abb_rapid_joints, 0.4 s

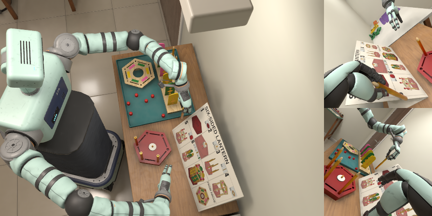R joints 101 47 -128 58 -142 -73 -87, 584 -161 200, -3 32 -95, 7 94 32, 81, tips 13 -10 103, 18 89 104, 3 90 105. L joints 67 46 -39 82 100 -85 17, 600 148 251, 1 0 -100, -67 75 0, 6, tips 12 -30 105, 21 -48 106, 5 -49 105. Torso joints 268. Base. Camera 601 -368 1439, -7 38 -92, 97 23 2
T_ROB_R: MoveAbsJ [100.8,47.1,-127.5,57.7,-141.6,-72.7,-86.9], vmax, fine, tool0;
T_ROB_R: g_MoveTo 80.6;
T_ROB_R: Set_thumb [12.6,-10.4,103.3];
T_ROB_R: Set_index [17.8,89.0,104.3];
T_ROB_R: Set_middle [3.4,89.7,105.3];
T_ROB_L: MoveAbsJ [67.4,46.3,-38.9,82.5,100.1,-84.6,17.0], vmax, fine, tool0;
T_ROB_L: g_MoveTo 5.9;
T_ROB_L: Set_thumb [11.9,-30.1,104.7];
T_ROB_L: Set_index [20.6,-48.3,105.7];
T_ROB_L: Set_middle [5.2,-48.9,105.4];
Set_torso [268.4];
Set_base [0.0,0.0,0.0];

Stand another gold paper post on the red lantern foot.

T_ROB_R: MoveAbsJ [100.5,46.9,-127.5,57.5,-141.5,-72.8,-87.0], vmax, fine, tool0;
T_ROB_R: Set_thumb [12.6,-10.3,103.3];
T_ROB_L: MoveAbsJ [67.7,35.8,-43.3,84.1,89.3,-81.8,25.1], vmax, fine, tool0;
T_ROB_L: g_MoveTo 0.0;
T_ROB_L: Set_thumb [12.4,-33.6,104.1];
T_ROB_L: Set_index [19.3,-45.9,105.0];
T_ROB_L: Set_middle [5.2,-48.7,104.4];
Set_torso [269.4];
Set_base [0.0,-0.1,0.0];
